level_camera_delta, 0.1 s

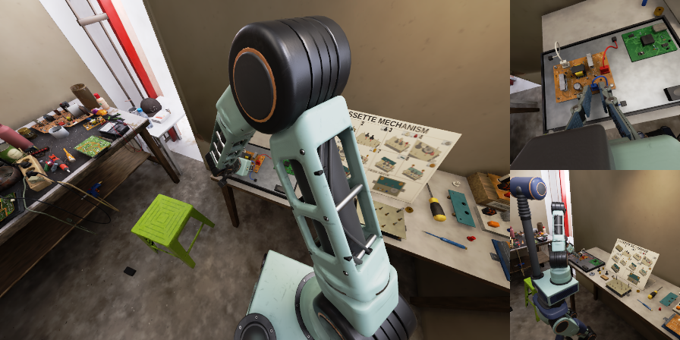R -35 601 469, 24 79 57, 92 0 -39, 20. Base. Camera 1462, 0 80 60, 100 0 0

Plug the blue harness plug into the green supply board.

R495486490500500500500 B500500500
